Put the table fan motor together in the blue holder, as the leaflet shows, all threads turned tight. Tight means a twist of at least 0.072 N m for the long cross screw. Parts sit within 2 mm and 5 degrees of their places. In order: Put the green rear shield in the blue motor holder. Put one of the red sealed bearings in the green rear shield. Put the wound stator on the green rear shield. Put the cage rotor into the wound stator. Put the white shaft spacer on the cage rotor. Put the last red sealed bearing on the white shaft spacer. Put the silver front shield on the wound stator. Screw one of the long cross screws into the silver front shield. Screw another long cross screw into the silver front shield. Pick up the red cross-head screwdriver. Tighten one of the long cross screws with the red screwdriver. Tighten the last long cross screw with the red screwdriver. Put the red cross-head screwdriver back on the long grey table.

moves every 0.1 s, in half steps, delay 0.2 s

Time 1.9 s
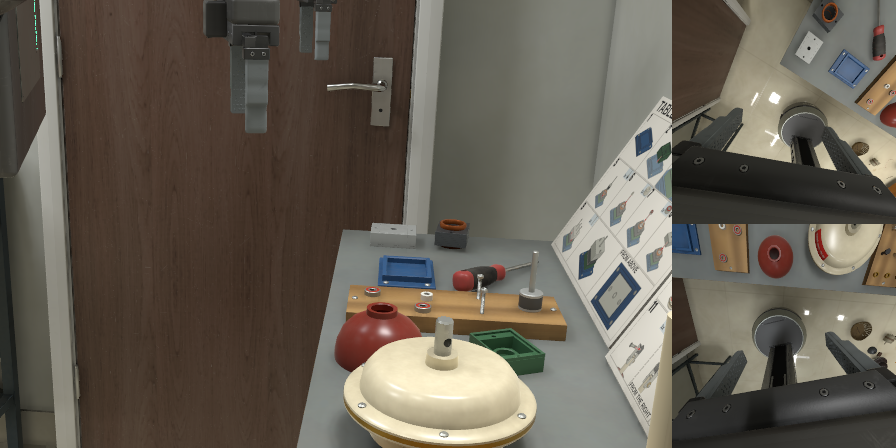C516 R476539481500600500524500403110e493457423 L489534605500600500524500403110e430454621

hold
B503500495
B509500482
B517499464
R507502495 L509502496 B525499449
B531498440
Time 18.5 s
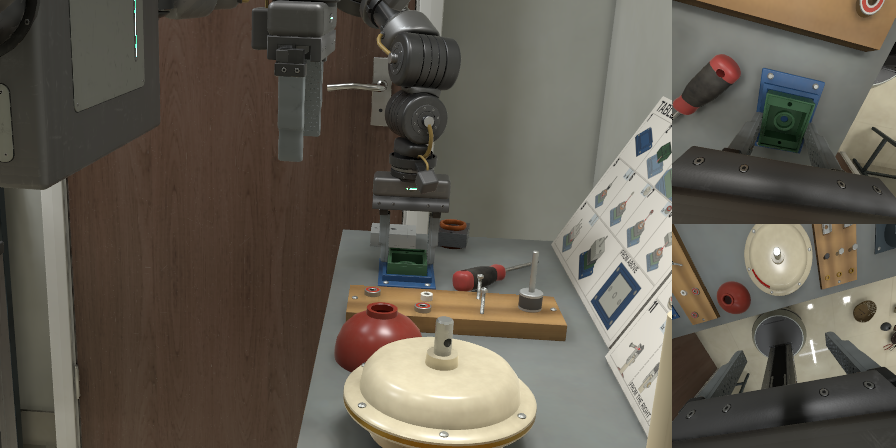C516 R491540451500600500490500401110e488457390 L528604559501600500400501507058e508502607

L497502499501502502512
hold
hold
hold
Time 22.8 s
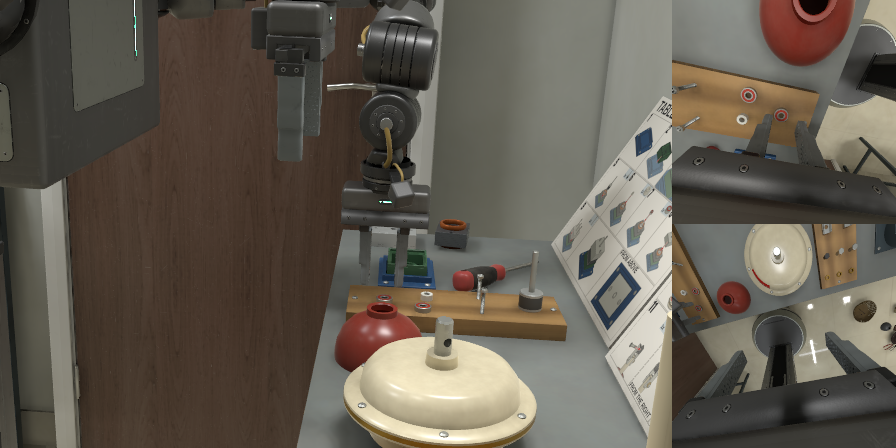C516 R491540450500600500490500401110e488457390 L517599519500600500400500508033e522501572

L503512501
L500508500
L500504500
L500504500
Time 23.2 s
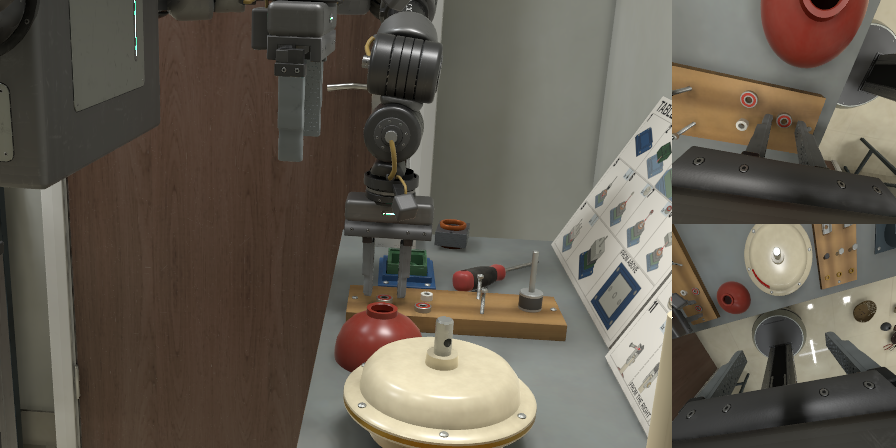C516 R491540450500600500490500401110e488457390 L517602519500600500400500508033e522503572

hold
hold
L500500500500500500467
hold
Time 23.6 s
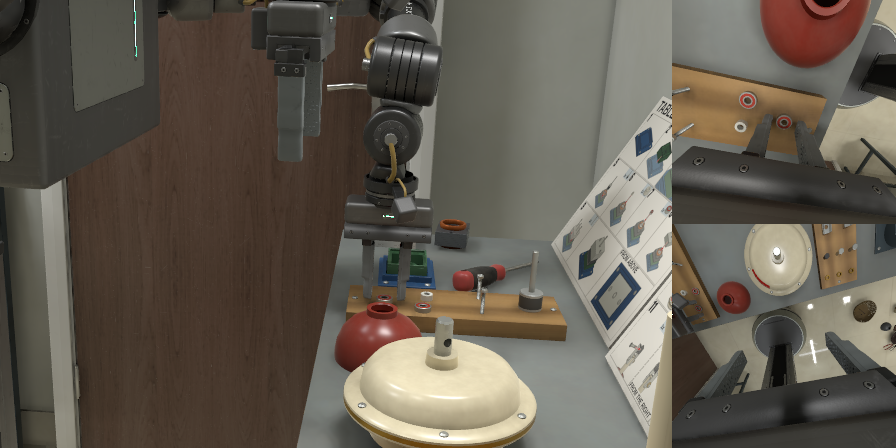C516 R491540450500600500490500401110e488457390 L518603519500600500400500508033e522504572

hold
hold
hold
hold
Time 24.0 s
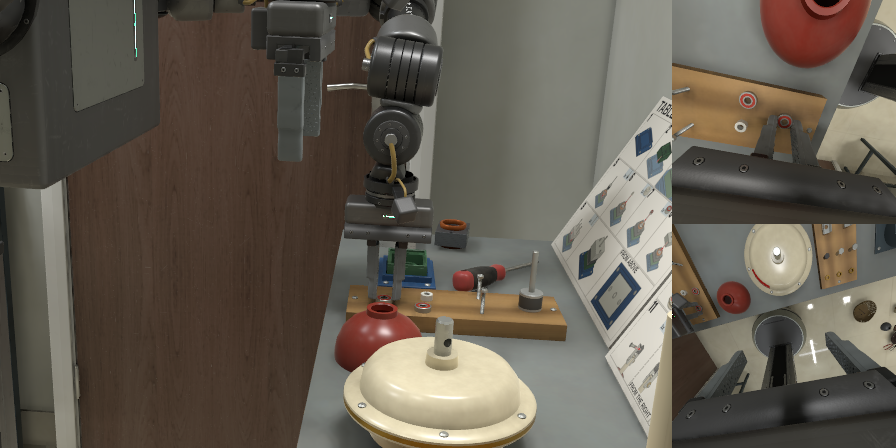C516 R491540450500600500490500401110e488457390 L518603519500600500400500508020e522504571

L500498500500500500510
L500498500500500500508
hold
hold
L499502498
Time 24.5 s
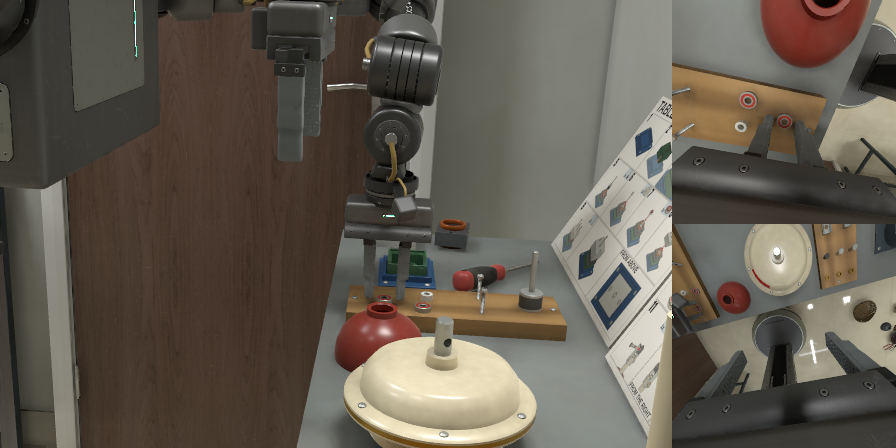C516 R491540450500600500490500401110e488457390 L518603519500600500400500508028e522504571

L499504496
L498506494
L499504496
hold
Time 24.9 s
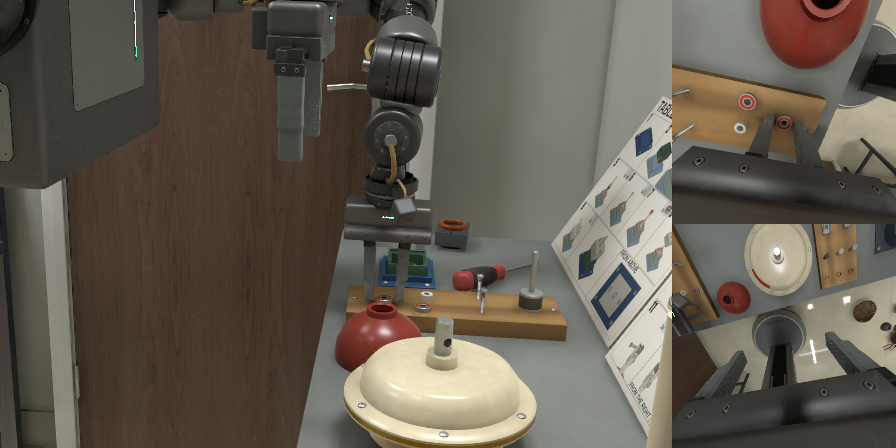C516 R491540450500600500490500401110e488457390 L517603518500600500400500508028e522504571

hold
L500500500500500500472
hold
hold
hold
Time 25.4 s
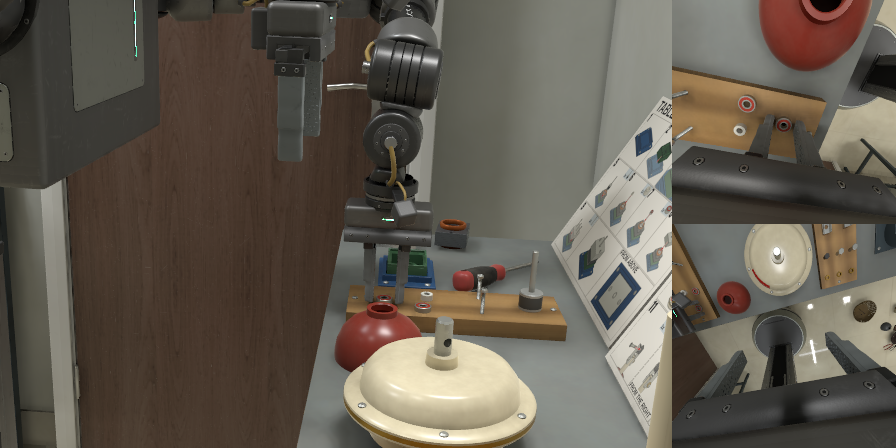C516 R491540450500600500490500401110e488457390 L517604518500600500400500508021e522505570

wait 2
L500484500
L507468500
L535452498e498456504
L563446496500498500500e497450499
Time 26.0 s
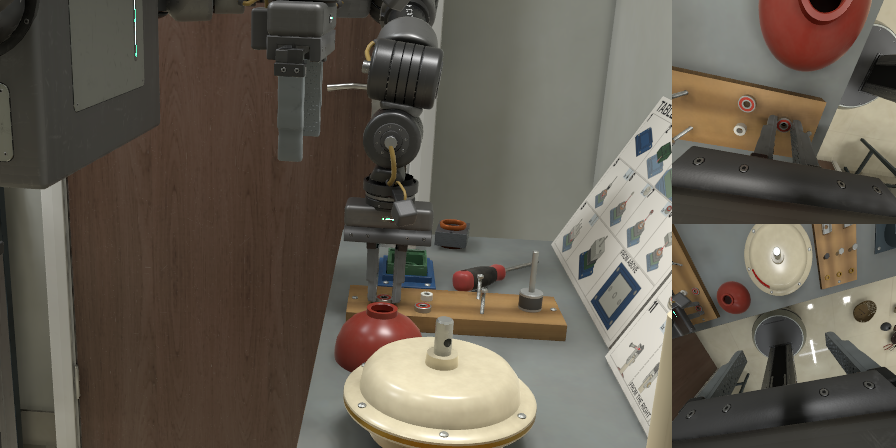C516 R491540450500600500490500401110e488457390 L518602518500600500400500508020e522502571

L584442495
L590446496
L594448496
L593452494
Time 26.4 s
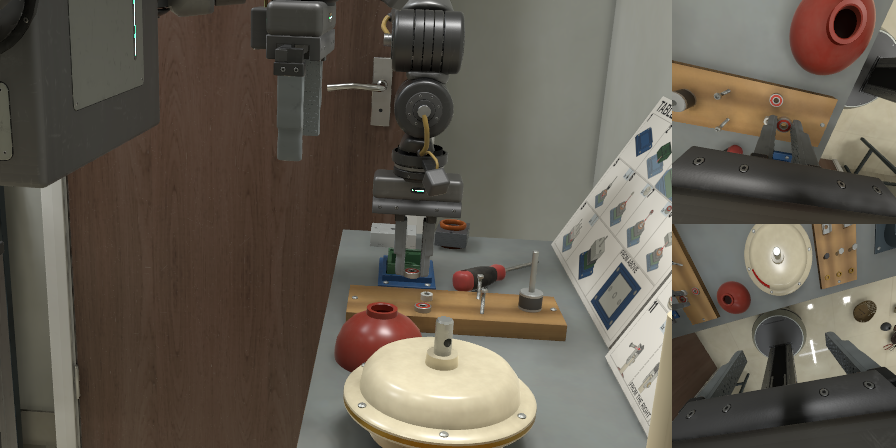C516 R491540450500600500490500401110e488457390 L531591517500600500400500507020e521493570

L595454493
L593462494
L590472496
L580484496e501494446
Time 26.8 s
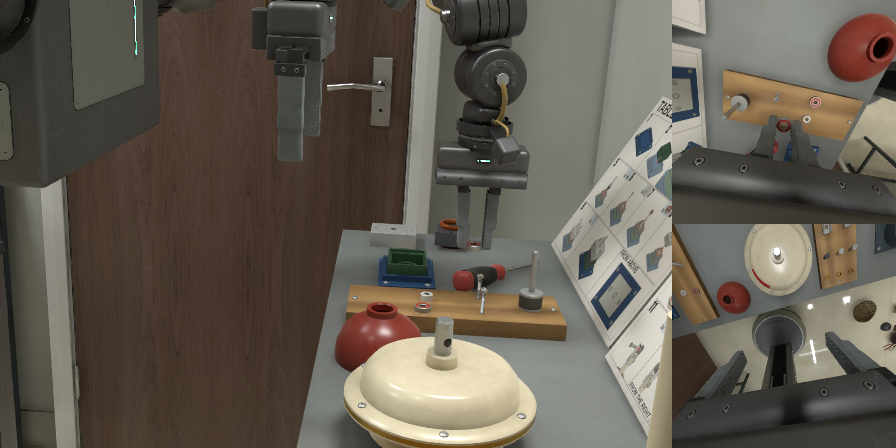C516 R491540451500600500490500401110e488457390 L550581516500600500400500507020e522489563

L559498498
L535510498
L514514500
L504510499
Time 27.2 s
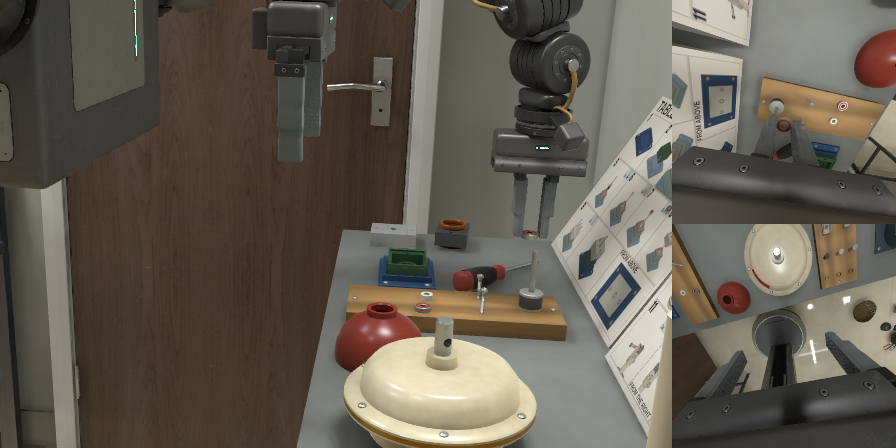C516 R491540450500600500490500401110e488457390 L564579515500600500400500507020e522489554

hold
hold
hold
hold
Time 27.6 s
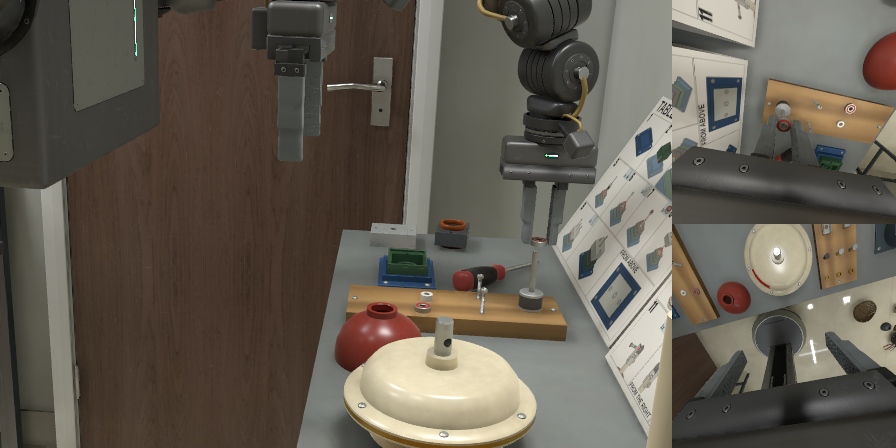C516 R491540450500600500490500401110e488457390 L565581515500600500400500507020e522490554

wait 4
L500506510
L500514517
L500518517
L500516507
L499512503
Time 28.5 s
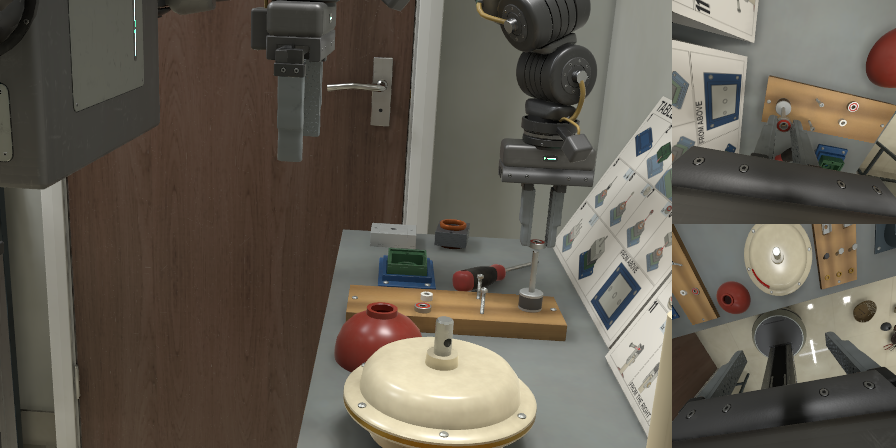C516 R491540450500600500490500401110e488457390 L565583517500600500400500507020e522492556

L500506500
hold
hold
hold
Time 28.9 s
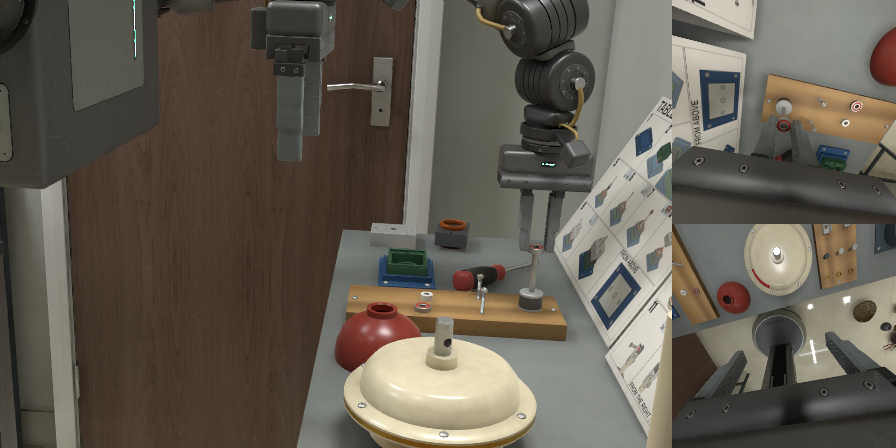C516 R491540450500600500490500401110e488457390 L565584517500600500400500507020e522492556

L490500500
L481496501
L474494501
L473494499
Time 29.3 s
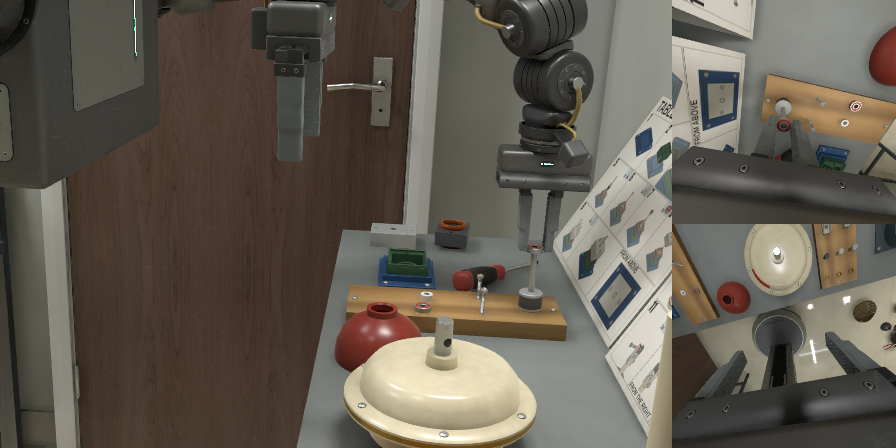C516 R491540450500600500490500401110e488457390 L563584518500600500400500507020e522492558

L477494499
L486496500
L493498500
hold
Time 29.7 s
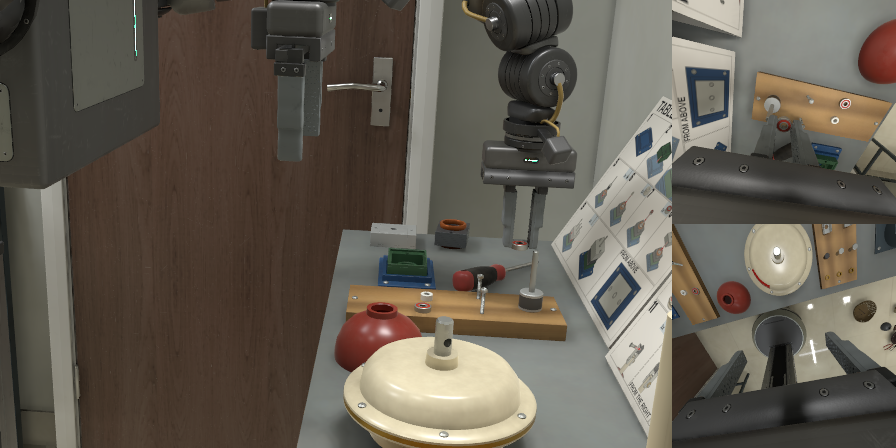C516 R491540451500600500490500401110e488457390 L559583518500600500400500507020e522491561

L497500499
hold
hold
hold
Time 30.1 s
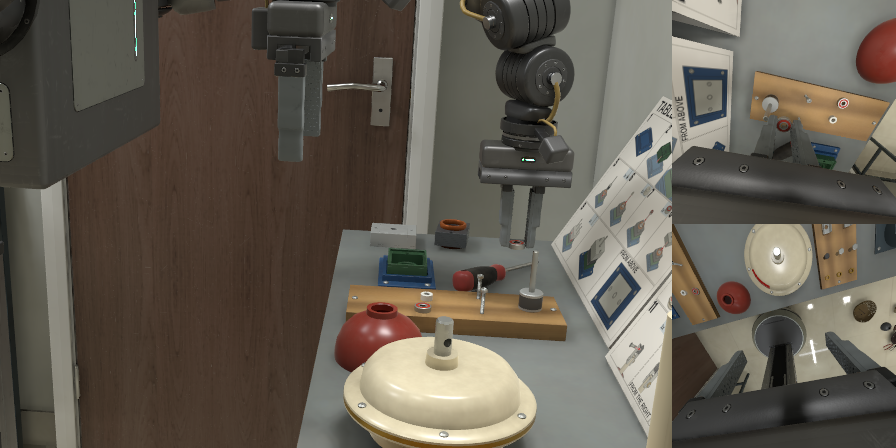C516 R491540450500600500490500401110e488457390 L559583518500600500400500507020e522491561

L486496500
L468496500
L437504500
L412516500e496502539
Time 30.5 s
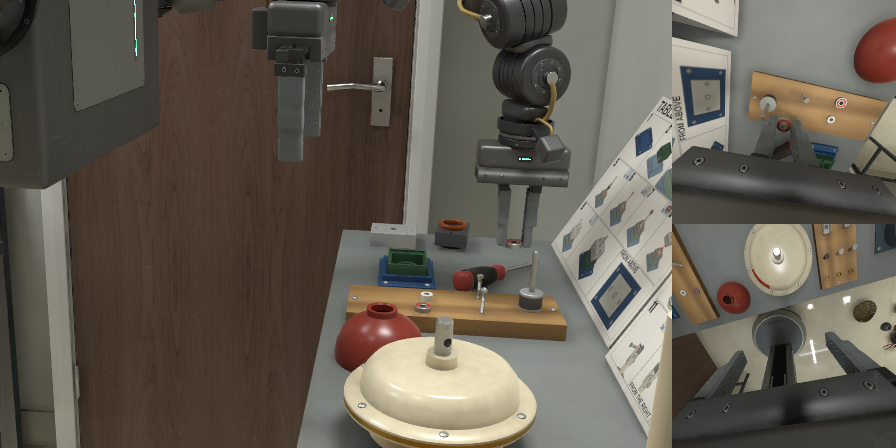C516 R491540450500600500490500401110e488457390 L556582517500600500400500507020e522490563

L398526500e496508537
L396534501e498514528
L398542500
L405546500
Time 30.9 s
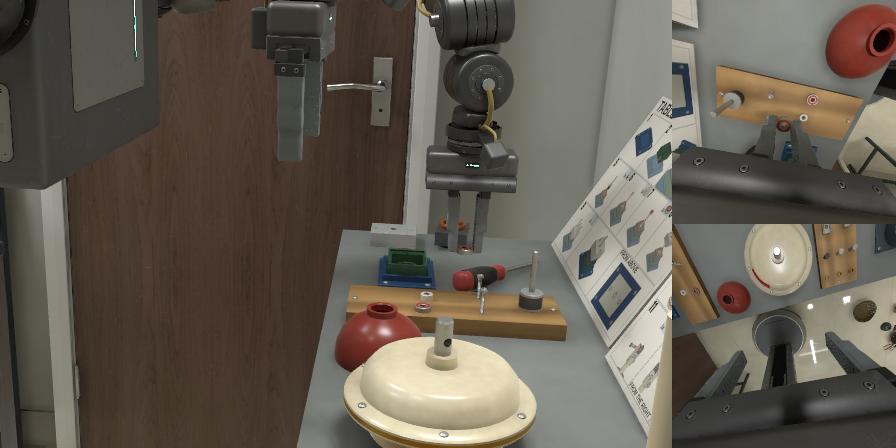C516 R491540451500600500490500401110e488457390 L537587518501600500400501507020e521491570

L417550499
L432552501
L457546501
L478534500
